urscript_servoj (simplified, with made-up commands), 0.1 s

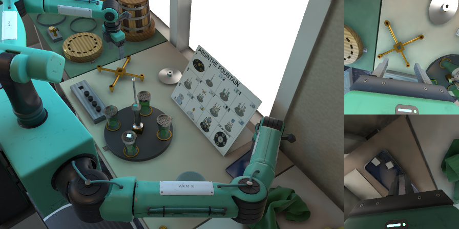R joints 89 42 -106 72 -86 74 -125, 705 -343 24, 0 0 -100, -43 -90 0, 15. L joints 120 65 -123 106 100 -82 37, 545 399 171, 0 0 -100, 0 -100 0, 74. Torso joints 588. Base. Camera -41 -707 1174, 42 50 -76, 78 -63 1
right: servoj([1.5505, 0.7285, -1.8478, 1.2537, -1.4931, 1.2864, -2.1784])
right: rq_move(220)
left: servoj([2.0950, 1.1307, -2.1416, 1.8579, 1.7493, -1.4230, 0.6483])
left: rq_move(84)
set_torso([0.588])
set_base([0.000, 0.000, 0.0000])

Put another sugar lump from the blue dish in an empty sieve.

right: servoj([1.5584, 0.7317, -1.8457, 1.2601, -1.4915, 1.2953, -2.1716])
right: rq_move(225)
set_base([0.000, 0.000, 0.0002])
